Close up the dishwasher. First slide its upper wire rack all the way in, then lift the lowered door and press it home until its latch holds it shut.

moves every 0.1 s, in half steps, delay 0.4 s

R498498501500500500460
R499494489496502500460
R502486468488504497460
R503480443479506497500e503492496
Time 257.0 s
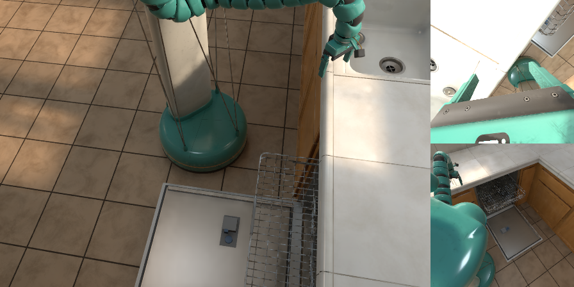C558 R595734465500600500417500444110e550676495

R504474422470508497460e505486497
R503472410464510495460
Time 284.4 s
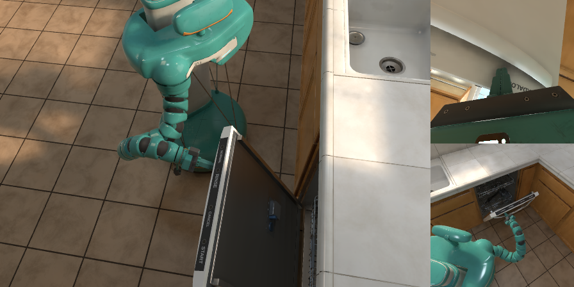C558 R492798404593524474508558581000e393820441

R611444482490500494500e621488457
R613448481490502494500e629486464
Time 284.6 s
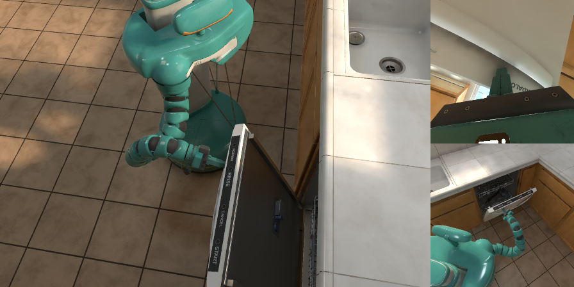C558 R503791402594522473508562578000e403818432

R615452480492504493500
R617458479493504495500e639500479
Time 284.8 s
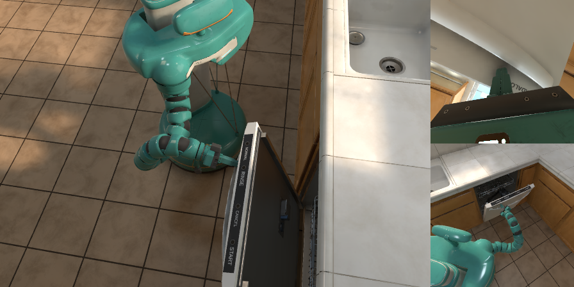C558 R514786400594520472509565576000e414814426

R618464478493504495500e646502485
R618468478495506494500
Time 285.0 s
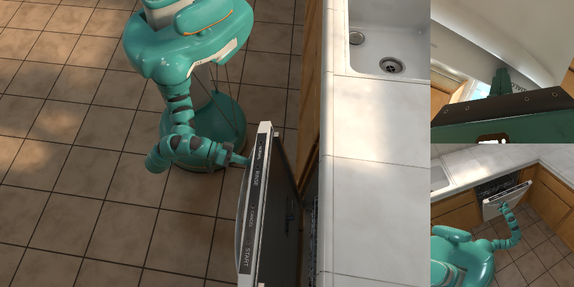C558 R522782398594518472510566575000e427812421

R614474478497508495500
R596480482
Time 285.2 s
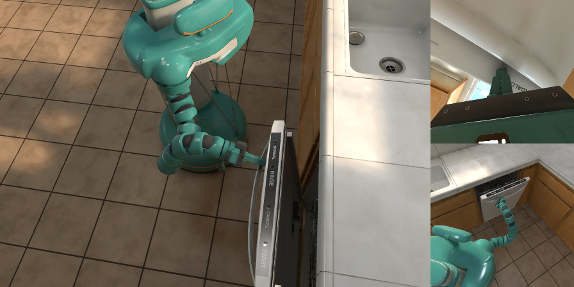C558 R536776395594516470512568572000e440811419

R576486487498504496500
R555492489
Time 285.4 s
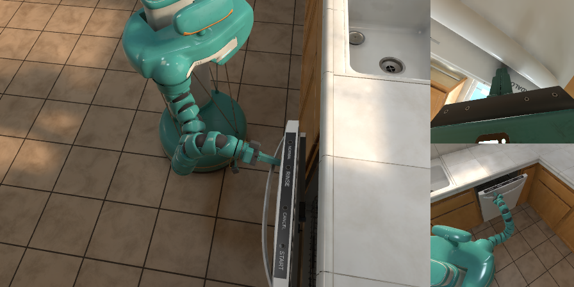C558 R548773393594514468514569571000e455811417

R543496492497504499500
R537498493499504498500
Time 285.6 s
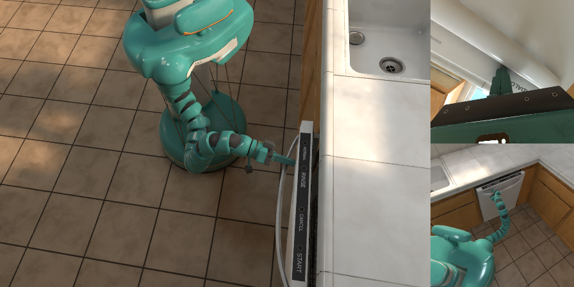C558 R560771391593512466517569570000e469810419

R537498493
R529498495
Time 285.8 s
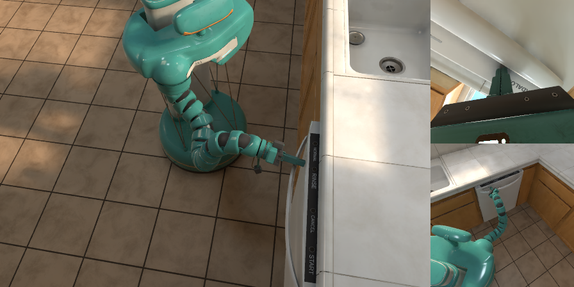C558 R566770390593511465518569570000e478810420

R511500495500502500500
R499500498
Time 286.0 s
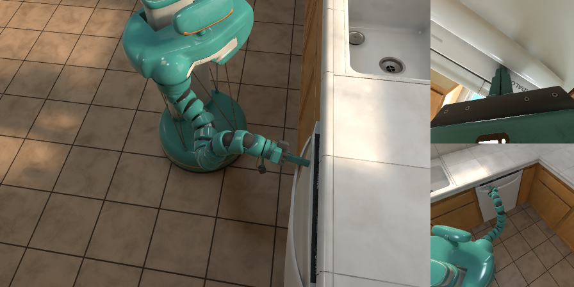C558 R569769389593511464519569570001e483810421

hold
hold
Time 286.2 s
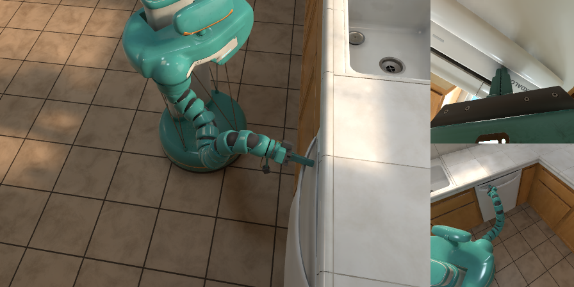C558 R573769389593510464520569569000e487810422

hold
hold
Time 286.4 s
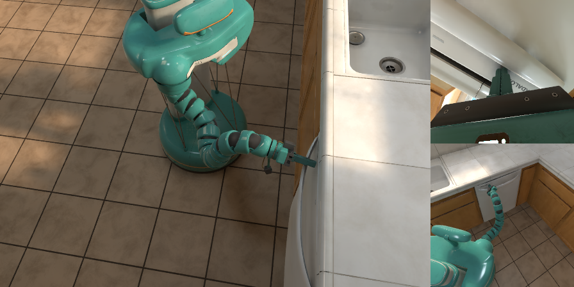C558 R574769388593510463520569569000e489810423

R500500504
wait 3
R475498508
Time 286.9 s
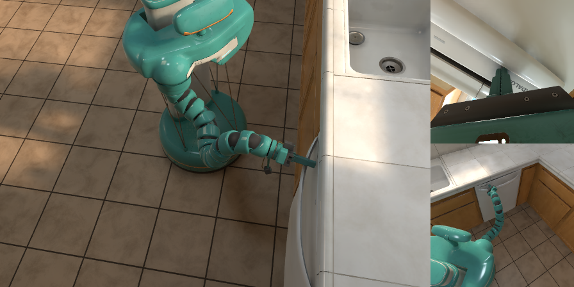C558 R574769388592510463520569569000e488810423

R446498513500500500540
R418496518500500500540
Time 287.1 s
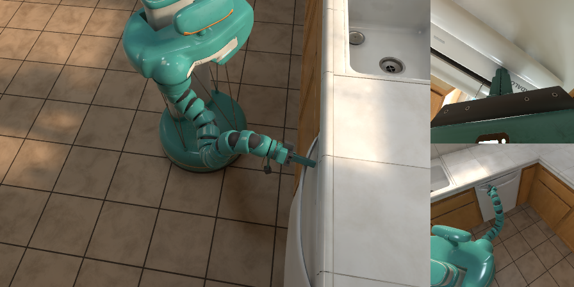C558 R573769388592510463520569569000e488810423

R403498520500500500540
R394496525498498501540
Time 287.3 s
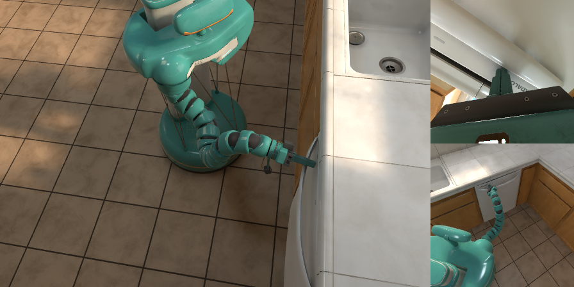C558 R573769389592510463520569569000e488810423

R393498523500498500540
R406496521500498500540
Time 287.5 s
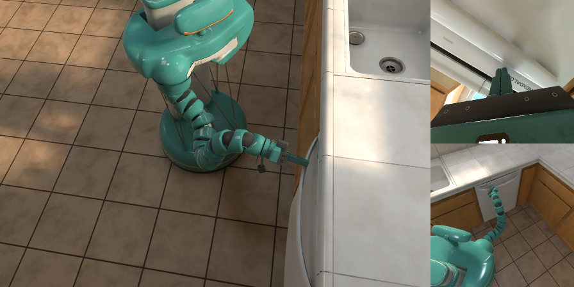C558 R568769390592510463521569569000e482810422

R425496519500498500540
R458496514500498500540
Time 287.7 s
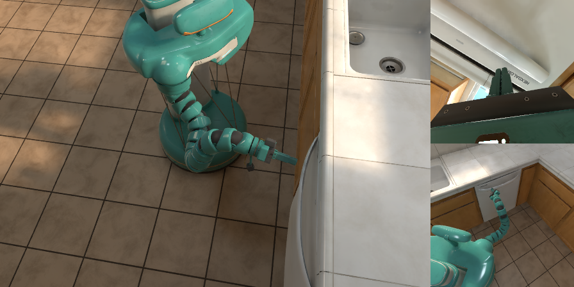C558 R555769392592510462521569569013e470810420

R485496505500498500534
hold
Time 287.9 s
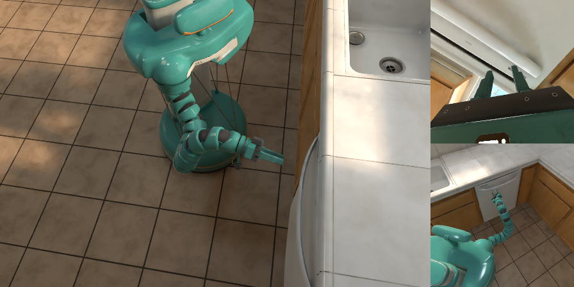C558 R544770394592510462521569569044e457809419

hold
hold
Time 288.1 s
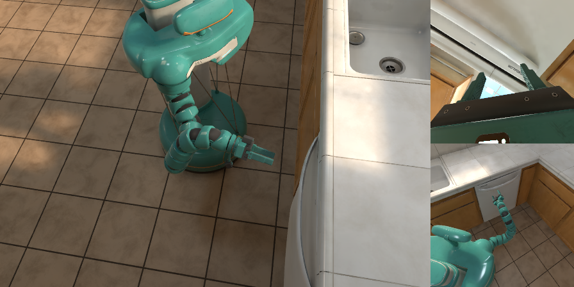C558 R537770396592510462521570569087e448808419

hold
hold
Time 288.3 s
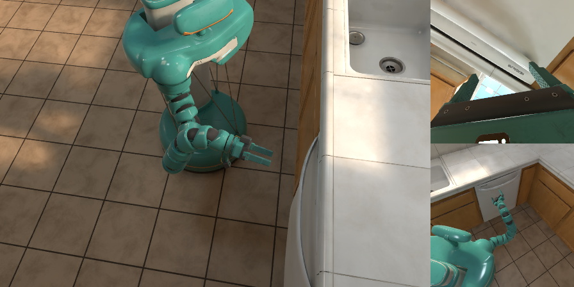C558 R537770396592510463520569569110e446808419

R499498503
hold
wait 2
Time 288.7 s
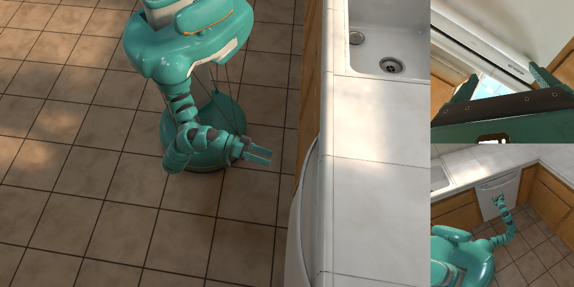C558 R537769396592510463520569569110e446808419

hold
hold
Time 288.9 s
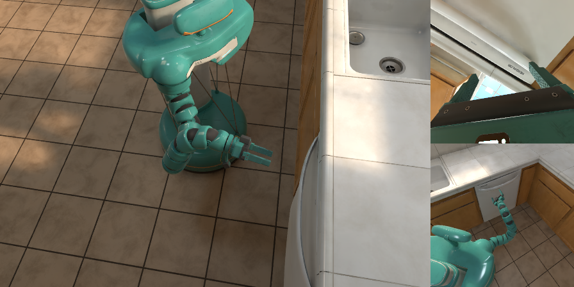C558 R537769396592510463520569569110e445808419

hold
hold
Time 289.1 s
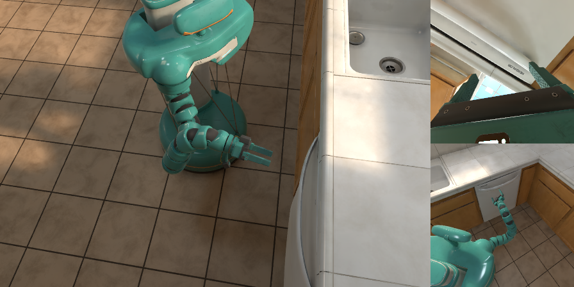C558 R537769396592510463520569569110e445808419

hold
hold
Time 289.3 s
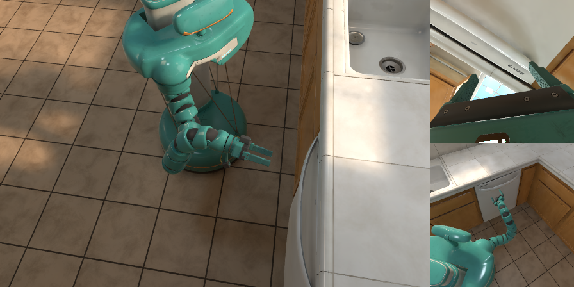C558 R537769396592510463520569569110e445808419

hold
hold
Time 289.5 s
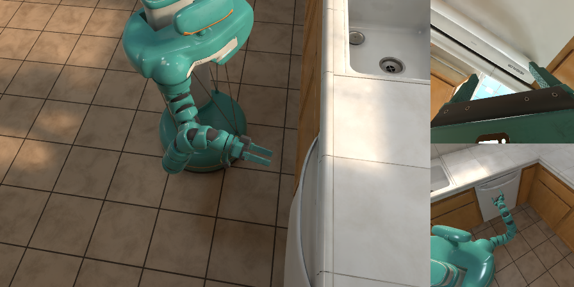C558 R537769396592510463520569569110e445808419

done
